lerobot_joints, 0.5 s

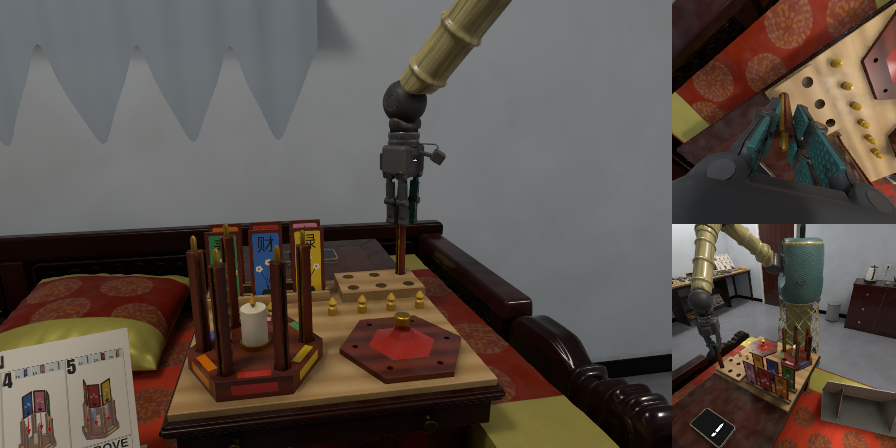R joints 128 24 8 86 -31 -46 -8, 830 -399 388, 0 0 -100, -27 96 0, 19. Torso joints 667. Base. Camera 166 191 599, 82 -52 -25, -54 -84 -1
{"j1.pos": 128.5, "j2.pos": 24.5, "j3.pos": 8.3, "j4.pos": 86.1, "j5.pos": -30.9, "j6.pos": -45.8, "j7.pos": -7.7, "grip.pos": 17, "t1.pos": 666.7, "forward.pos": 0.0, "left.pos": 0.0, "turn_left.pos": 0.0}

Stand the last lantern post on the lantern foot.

{"j1.pos": 135.7, "j2.pos": 22.2, "j3.pos": 7.0, "j4.pos": 90.4, "j5.pos": -28.1, "j6.pos": -48.1, "j7.pos": -2.8, "grip.pos": 9, "t1.pos": 666.7, "forward.pos": 0.0, "left.pos": 0.0, "turn_left.pos": 0.0}
